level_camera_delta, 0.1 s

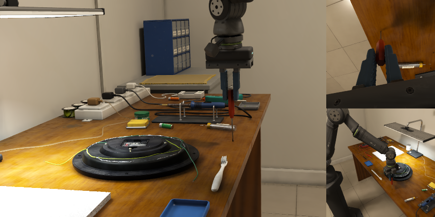R 163 194 1154, 3 100 8, -94 0 33, 16. Camera 326, -1 19 98, 100 5 0

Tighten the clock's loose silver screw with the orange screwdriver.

R499482493499467497491
